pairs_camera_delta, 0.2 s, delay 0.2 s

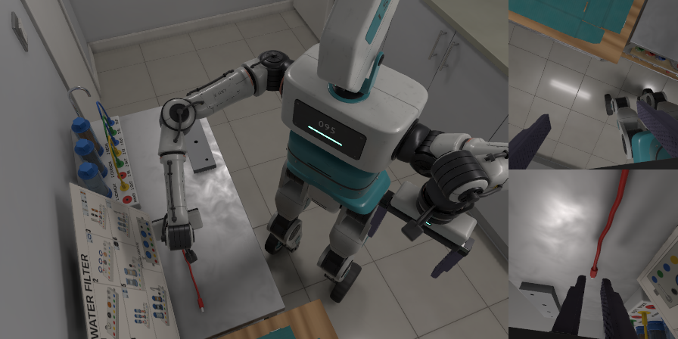R -241 130 1207, -23 -13 96, -95 27 -19, 23. L 300 160 788, 0 58 81, -78 -51 37, 128. Base. Camera 1962, 0 -58 -81

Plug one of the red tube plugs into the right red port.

R: position x=-11 y=-6 z=+44 rotation rx=-0.1 ry=+0.1 rz=+0.1 | L: position x=+0 y=+0 z=+0 | base forward=+0 left=+0 turn_left=+0.0
